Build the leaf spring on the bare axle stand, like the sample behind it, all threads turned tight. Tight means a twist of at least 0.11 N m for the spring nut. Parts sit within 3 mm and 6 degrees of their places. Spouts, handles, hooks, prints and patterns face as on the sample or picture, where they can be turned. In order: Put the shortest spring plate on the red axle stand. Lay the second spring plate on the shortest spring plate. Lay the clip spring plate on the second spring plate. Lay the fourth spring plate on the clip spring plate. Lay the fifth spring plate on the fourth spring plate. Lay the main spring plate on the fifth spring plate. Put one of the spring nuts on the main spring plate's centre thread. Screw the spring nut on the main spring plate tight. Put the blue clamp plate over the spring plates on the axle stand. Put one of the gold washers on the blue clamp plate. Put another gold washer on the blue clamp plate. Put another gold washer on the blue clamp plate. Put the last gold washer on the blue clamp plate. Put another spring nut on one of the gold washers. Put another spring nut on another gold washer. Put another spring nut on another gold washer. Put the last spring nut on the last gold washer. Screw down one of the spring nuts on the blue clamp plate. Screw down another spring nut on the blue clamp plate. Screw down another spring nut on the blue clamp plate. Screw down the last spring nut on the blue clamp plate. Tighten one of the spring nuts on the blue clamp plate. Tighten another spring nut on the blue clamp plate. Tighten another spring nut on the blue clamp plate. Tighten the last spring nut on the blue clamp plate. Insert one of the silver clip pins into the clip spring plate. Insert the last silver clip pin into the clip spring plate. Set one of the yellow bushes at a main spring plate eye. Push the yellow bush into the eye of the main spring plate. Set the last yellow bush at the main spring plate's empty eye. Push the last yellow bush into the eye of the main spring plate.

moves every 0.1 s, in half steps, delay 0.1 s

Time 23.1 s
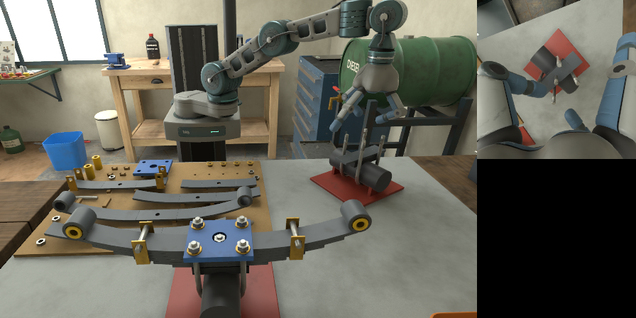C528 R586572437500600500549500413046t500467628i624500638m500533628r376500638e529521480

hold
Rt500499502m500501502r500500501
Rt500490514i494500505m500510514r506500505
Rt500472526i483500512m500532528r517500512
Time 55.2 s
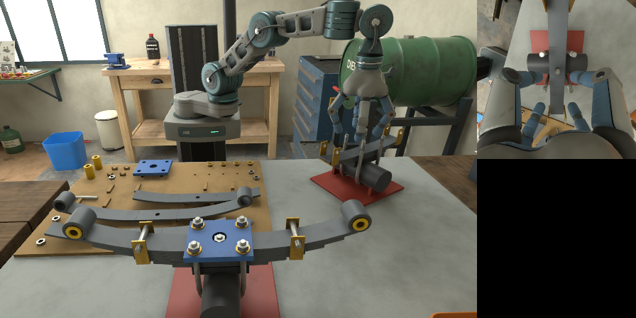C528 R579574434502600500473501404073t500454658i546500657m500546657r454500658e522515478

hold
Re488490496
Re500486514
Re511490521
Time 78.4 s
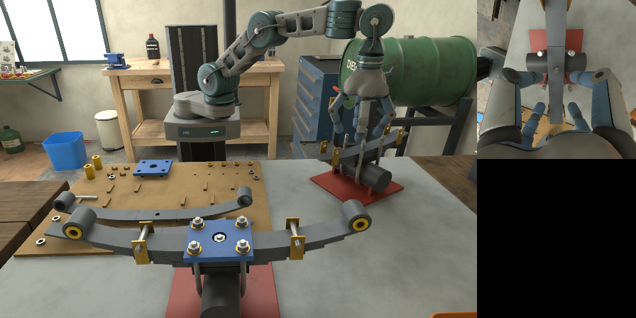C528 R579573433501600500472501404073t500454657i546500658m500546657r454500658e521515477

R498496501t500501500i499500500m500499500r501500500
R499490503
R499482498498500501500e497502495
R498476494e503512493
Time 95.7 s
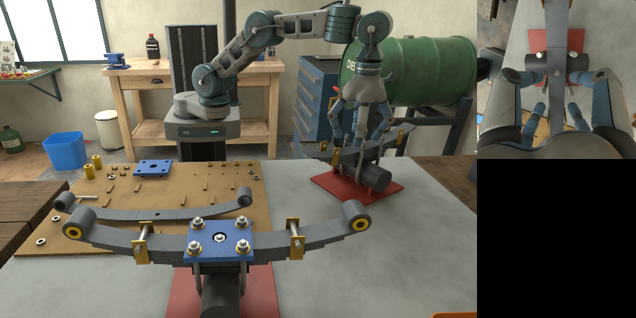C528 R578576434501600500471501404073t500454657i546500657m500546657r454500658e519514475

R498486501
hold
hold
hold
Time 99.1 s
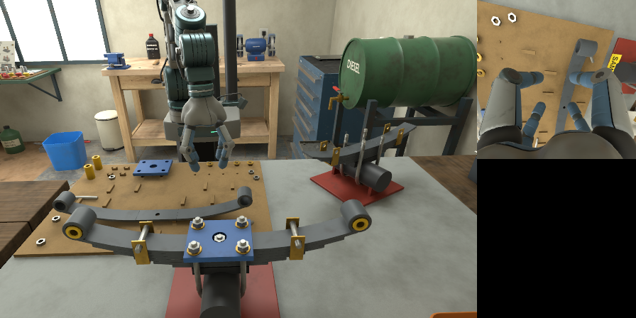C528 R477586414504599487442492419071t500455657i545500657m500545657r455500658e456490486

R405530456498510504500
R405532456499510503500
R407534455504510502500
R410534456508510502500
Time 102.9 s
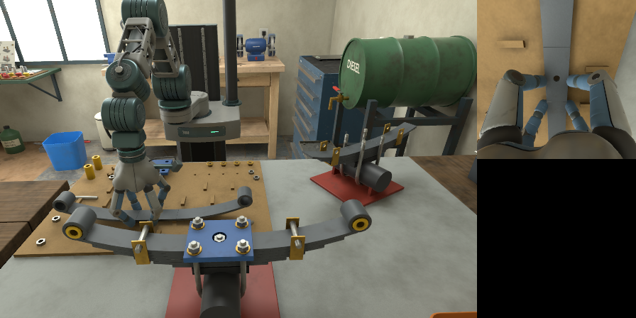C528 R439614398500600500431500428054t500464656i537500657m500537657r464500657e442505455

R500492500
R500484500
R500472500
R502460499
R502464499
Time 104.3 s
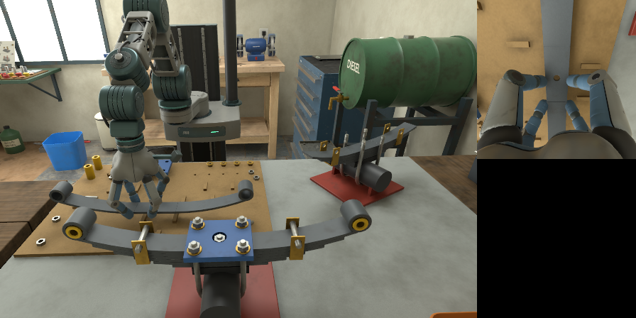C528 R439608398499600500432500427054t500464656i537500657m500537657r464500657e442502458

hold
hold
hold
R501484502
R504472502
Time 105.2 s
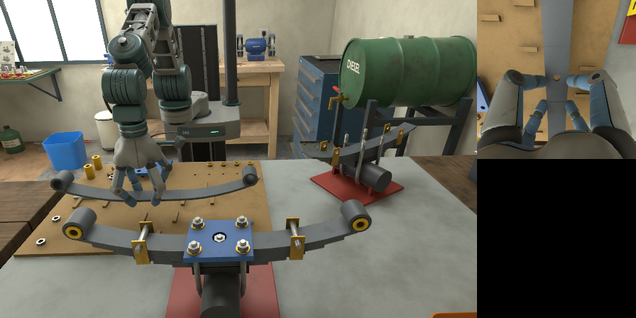C528 R443598400500600500434500425054t500464656i537500657m500537657r464500657e444499462

R583430540501490497500
R585432540501492497500
R584434541501492497500t500531485i452500470r548500470
R585436540502490496500e522486541
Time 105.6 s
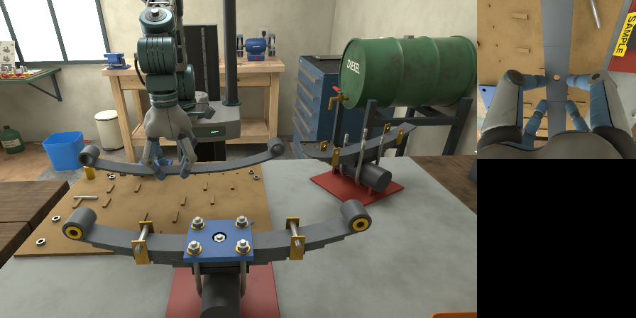C528 R461584408500600500439500421054t500464656i537500657m500537657r464500657e451493473

R588438541502490496500e521490536
R590442540500490496500e523492533
R593446540500490496500e527494528
R595452541501490497500e532496520
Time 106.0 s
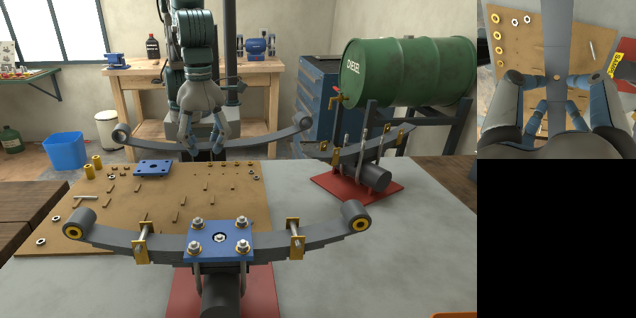C528 R480573416501600500445500417054t500464656i537500657m500537657r464500657e457491482

R599460539501492497500e534498512
R602468537502492496500e538500507
R604474535501490494500e542502502
R604480535500490496500e544504498
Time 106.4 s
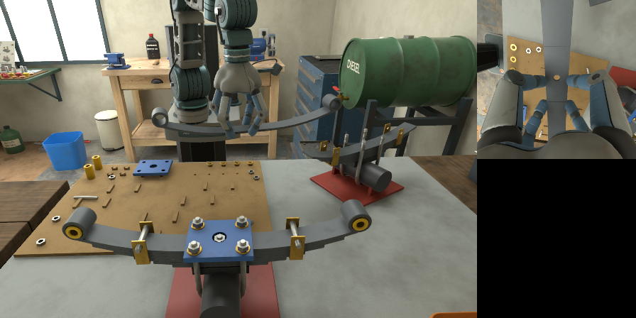C528 R502566424501600501450501413054t500464656i537500657m500537657r464500657e465490486

R604484535501490497500e547506496
R603486534501490497500e552506493
R604488533500490496500e555508493
R604488533500492496500e559510493
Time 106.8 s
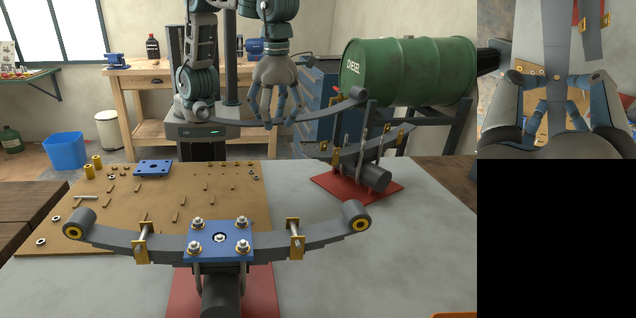C528 R525564431501600501457501410054t500464656i537500657m500537657r464500657e476491485

R603488531500492496500e563514490
R601488528500490496500e563516488
R591494520500490496500
R583498511500492496500
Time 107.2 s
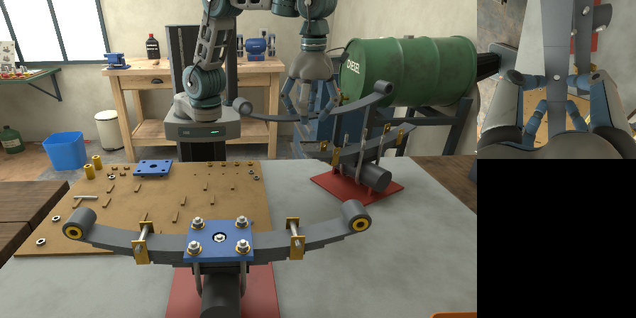C528 R547563437501600501463501407054t500464656i537500657m500537657r464500657e490495484

R572504501502494496500
R568506494501494494500
R562510489500496496500
R561510487500496496500
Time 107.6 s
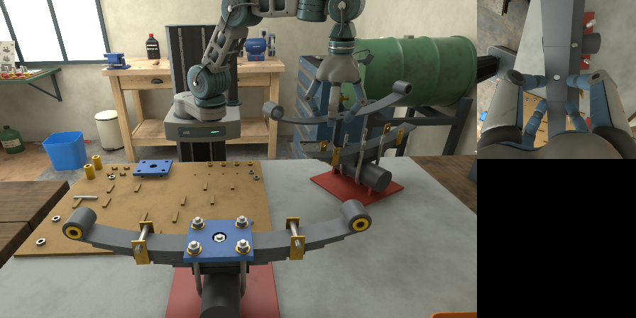C528 R563566437501600501468502405054t500464656i537500657m500537657r464500657e503501480

R559514488500494496500
R552518488498494497500e562540500
R538522492e550534504
R526524500500498496500e525520503
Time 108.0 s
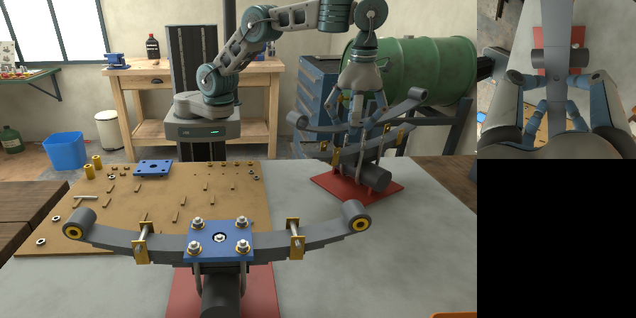C528 R576571434501600501471501404054t500464656i537500657m500537657r464500657e517511476

R511518498e508502502
R499508498e498490504
R498500504e495486503
Re494488502
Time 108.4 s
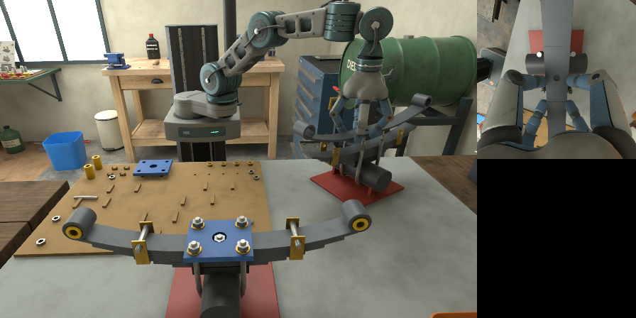C528 R579575433502600501472502404054t500464656i537500657m500537657r464500657e521515477

hold
R494494502501500497500
Re494492499
Re494492502
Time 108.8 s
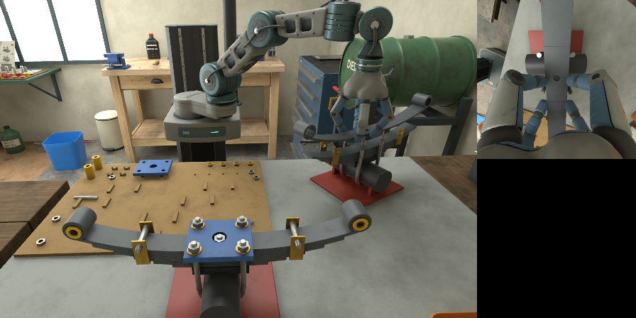C528 R579575433502600501472502404054t500464656i537500657m500537657r464500657e521514477

Re494492502
Rt500530486i452501469m500451469r548501470e493492500
Re491492501
Re491492501
Re499492513
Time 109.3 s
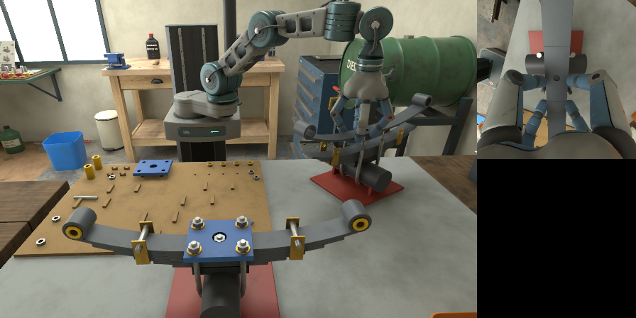C528 R579575433502600501472502404054t500464656i537500657m500537657r464500657e521514477

Re501494513
R497496507502500499500e513502520
R493500504e511502521
R492504505e504498521
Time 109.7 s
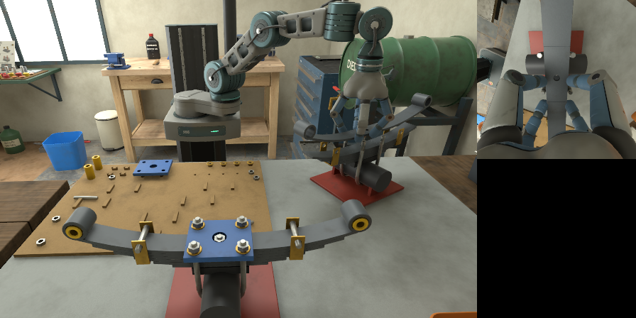C528 R579575433502600501472502404054t500464656i537500657m500537657r464500657e524515480

R493502504e499496513
Re496492505
Re494490502
Re493490500
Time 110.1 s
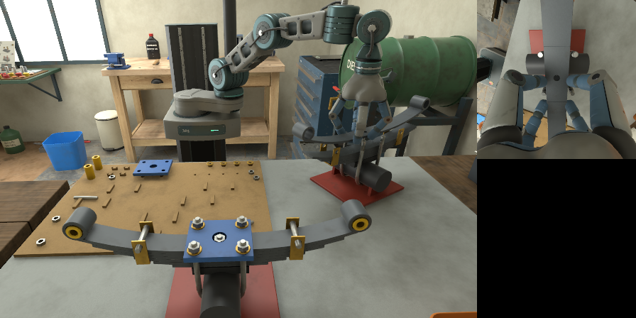C528 R578576434502600501472502404054t500464656i537500657m500537657r464500657e525516482

Re493490500
Re493488500
Re493488500
Re493488500
R494494502e493488504
R492496503e493486507
R493496504e493486507
Re493488504
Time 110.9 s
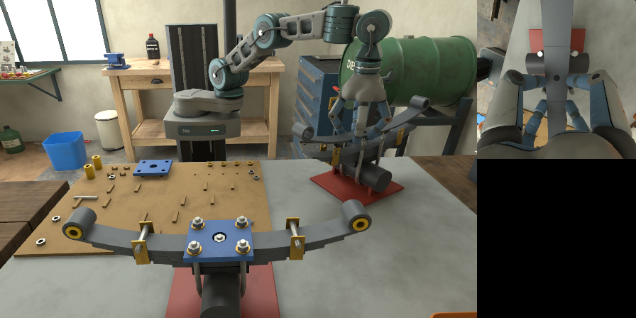C528 R578576434502600501472502404054t500464656i537500657m500537657r464500657e525516483

Re494490502
R495494503e494490502
R495488503
hold
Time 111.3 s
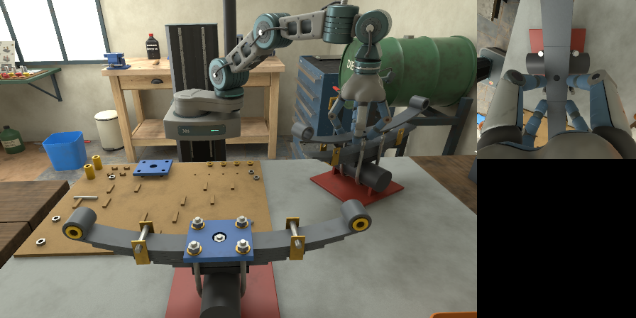C528 R578576434502600501472502404054t500464656i537500657m500537657r464500657e526516483

R494496499
R498504501
R501506502
R497508499
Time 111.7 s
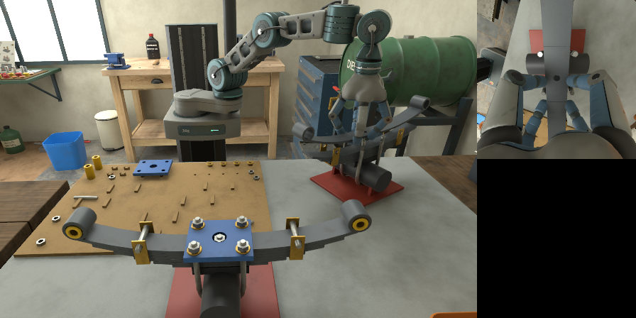C528 R578577434502600502472502404054t500464656i537500657m500537657r464500657e525515481

R494508502
hold
hold
hold
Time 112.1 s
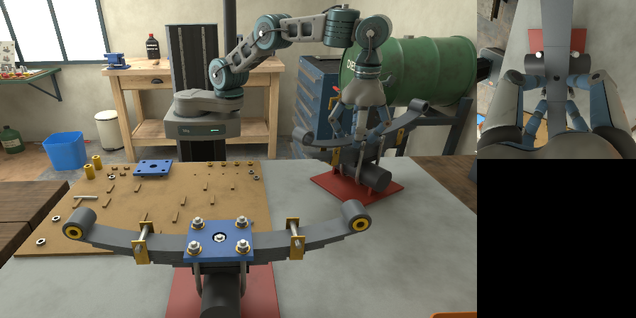C528 R578579434502600502472502404054t500464656i537500657m500537657r464500657e526517483

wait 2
Rt500530487i452501468r548501470
R498498504
R498500504
hold
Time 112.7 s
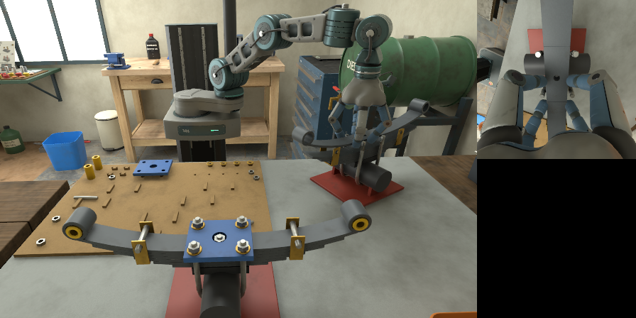C528 R578579433502600502472502404054t500464656i537500657m500537657r464500657e526517483

hold
hold
hold
R497484502e496504498
R497472502e488496489
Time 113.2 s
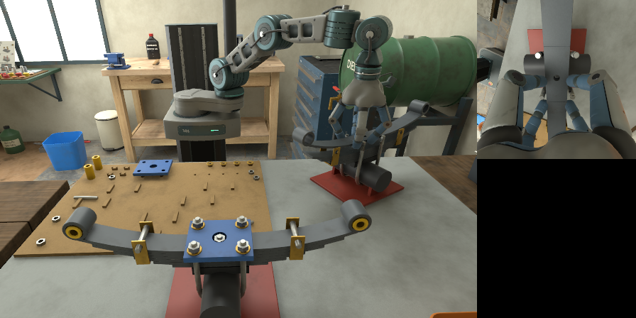C528 R578580434502600502472502404054t500464656i537500657m500537657r464500657e526517483

R497476502e485486488
R494488502e487484494
Re490488499
Re491488501
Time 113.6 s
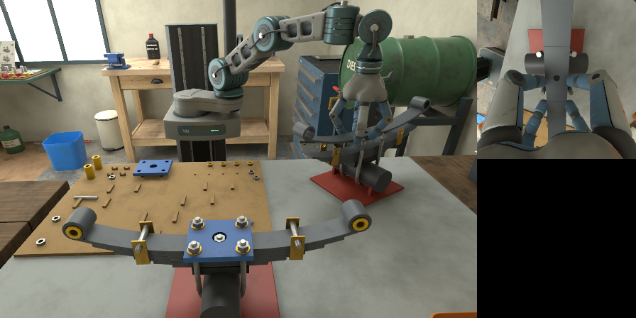C528 R578576433502600501472501404054t500464656i537500657m500537657r464500657e526518481

Re492490503
Re491490501
Re492490503
Re492490503
Re492490503
Re492490503
R497492502e491488501
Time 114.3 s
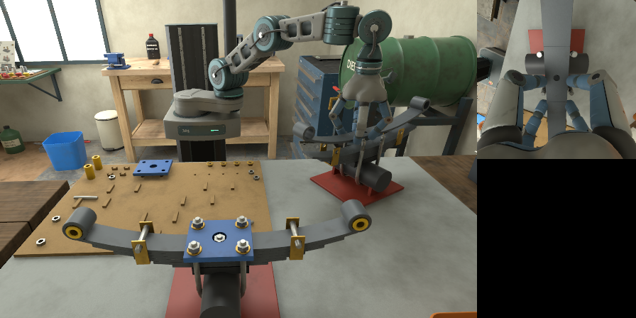C528 R578577434502600501472501404054t500464656i537500657m500537657r464500657e525518481

R497490502e489486498
Re489488498
R494492502e490490499
Re491492501
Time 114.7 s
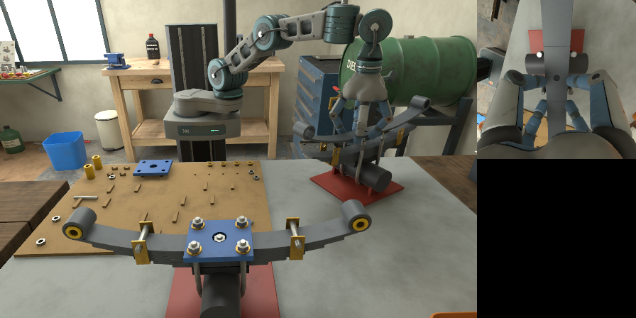C528 R578576433502600501472501404054t500464656i537500657m500537657r464500657e525517481

Re491492501
R497490502
hold
hold
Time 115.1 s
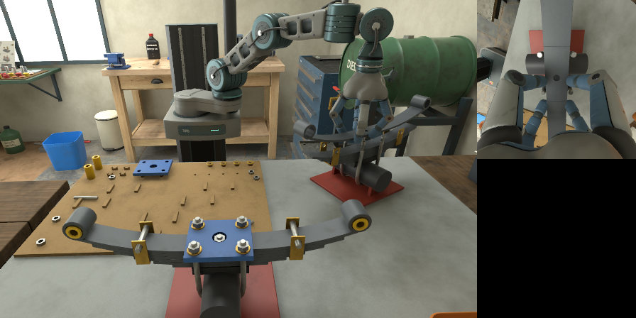C528 R579575433501600501472502404054t500464656i537500657m500537657r464500657e524516479

R494496506502502496500
R497496507
hold
hold
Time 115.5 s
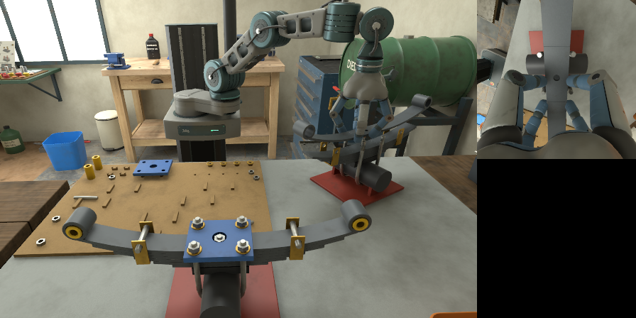C528 R578575433502600502471503404054t500464656i537500657m500537657r464500657e523515478

hold
hold
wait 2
R495504503
R495512503
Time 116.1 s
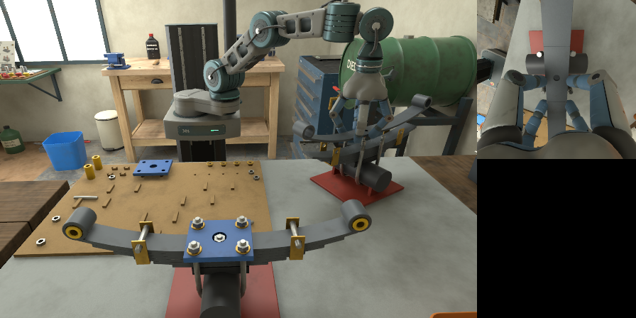C528 R578575433502600502471503404054t500464656i537500657m500537657r464500657e523515478

R496516505e519522537
R496512505e517524530
R496504505501500497500e507510515
Re500498504
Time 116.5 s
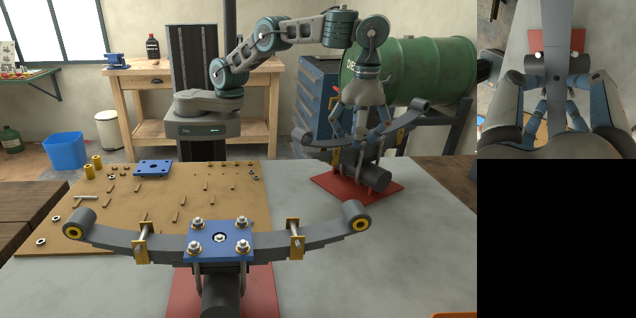C528 R578580434502600501471502404054t500464656i537500656m500537657r464500657e526519483

hold
hold
hold
hold
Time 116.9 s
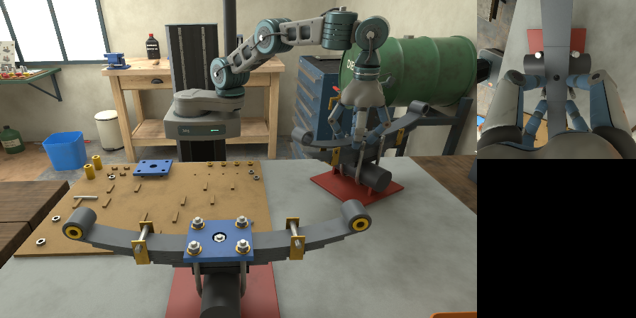C528 R578580434502600501471502404054t500464656i537500656m500537657r464500657e526520483

R497494499
R497496499
hold
hold
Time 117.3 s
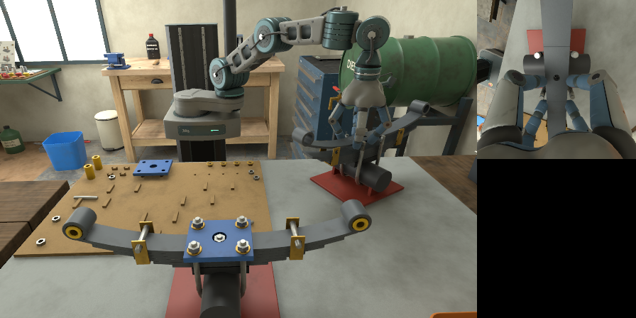C528 R578580433502600502471502404054t500464656i537500656m500537657r464500657e526519482

R498494504
hold
R497504502e500514504
R497512502e504522509
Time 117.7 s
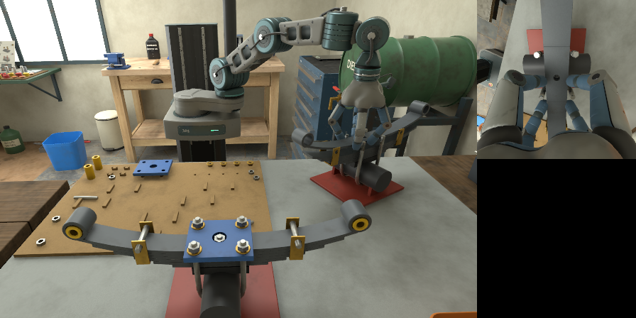C528 R578580433502600502471503404054t500464656i537500656m500537657r464500657e526519482

R495512503m499451468r548501471e501514509
R496502500e499500506
Re497492502
hold
